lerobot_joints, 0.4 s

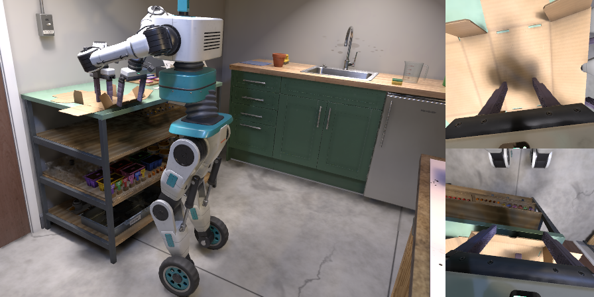R joints 106 2 -114 115 -98 69 -59, 347 18 889, 24 -3 -97, 13 99 0, 128. L joints 71 7 -76 70 -112 94 -38, 511 8 865, 0 0 -100, -99 13 0, 70. Torso joints 377. Base. Camera -658 1364 1307, 33 -87 -37, -93 -37 5
{"right_j1.pos": 105.7, "right_j2.pos": 2.1, "right_j3.pos": -114.1, "right_j4.pos": 114.9, "right_j5.pos": -98.0, "right_j6.pos": 69.0, "right_j7.pos": -59.0, "right_grip.pos": 100, "left_j1.pos": 71.3, "left_j2.pos": 6.7, "left_j3.pos": -75.5, "left_j4.pos": 69.9, "left_j5.pos": -111.6, "left_j6.pos": 94.4, "left_j7.pos": -37.8, "left_grip.pos": 54, "t1.pos": 376.6, "forward.pos": 0.0, "left.pos": 0.0, "turn_left.pos": 0.0}

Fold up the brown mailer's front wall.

{"right_j1.pos": 110.9, "right_j2.pos": 1.2, "right_j3.pos": -115.1, "right_j4.pos": 115.5, "right_j5.pos": -102.8, "right_j6.pos": 71.4, "right_j7.pos": -56.1, "right_grip.pos": 100, "left_j1.pos": 70.5, "left_j2.pos": 6.9, "left_j3.pos": -76.0, "left_j4.pos": 69.7, "left_j5.pos": -112.1, "left_j6.pos": 93.6, "left_j7.pos": -37.7, "left_grip.pos": 55, "t1.pos": 376.9, "forward.pos": 0.0, "left.pos": 0.0, "turn_left.pos": 0.0}
